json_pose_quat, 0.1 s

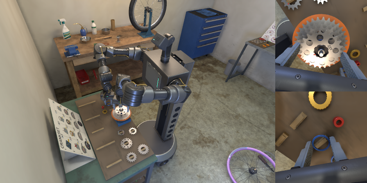R 463 -133 880, 0 1 -100, 91 -42 0, 41. L 414 55 980, 0 -1 -100, 82 -58 1, 95. Base. Camera 673 812 1905, -34 -65 -68, -91 42 4
{"right": {"position": [0.463, -0.133, 0.880], "rotation": [0.003, -0.843, -0.538, -0.001], "gripper": 0.041}, "left": {"position": [0.414, 0.055, 0.980], "rotation": [0.003, 0.888, 0.460, 0.000], "gripper": 0.095}, "base": [0.000, 0.000, 0.000]}

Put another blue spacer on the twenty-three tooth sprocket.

{"right": {"position": [0.464, -0.134, 0.880], "rotation": [0.002, -0.843, -0.538, -0.001], "gripper": 0.028}, "left": {"position": [0.415, 0.055, 0.976], "gripper": 0.082}}
